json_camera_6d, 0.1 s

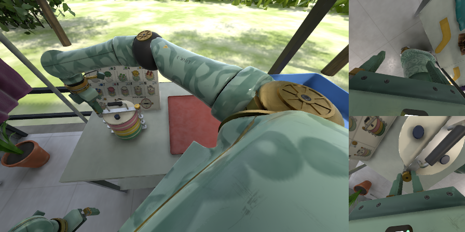R -349 -31 527, 0 61 79, 87 40 -30, 23. L -357 428 446, 0 62 78, 65 -60 47, 110. Base. Head -50 52. Camera 1385, 0 -62 -78
{"right": {"position": [-0.349, -0.031, 0.527], "rotation": [0.500, -0.686, 0.529, 0.866, 0.398, -0.303], "gripper": 0.023}, "left": {"position": [-0.357, 0.428, 0.446], "rotation": [-0.762, -0.507, 0.403, 0.648, -0.596, 0.474], "gripper": 0.110}, "base": [0.000, 0.000, 0.000], "head": [-0.866, 0.899]}

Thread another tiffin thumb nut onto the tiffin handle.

{"right": {"position": [-0.349, -0.031, 0.527], "rotation": [0.497, -0.687, 0.530, 0.868, 0.395, -0.301], "gripper": 0.038}, "left": {"position": [-0.357, 0.429, 0.446], "rotation": [-0.762, -0.507, 0.403, 0.648, -0.596, 0.474], "gripper": 0.110}, "base": [0.000, 0.000, 0.000], "head": [-0.866, 0.899]}
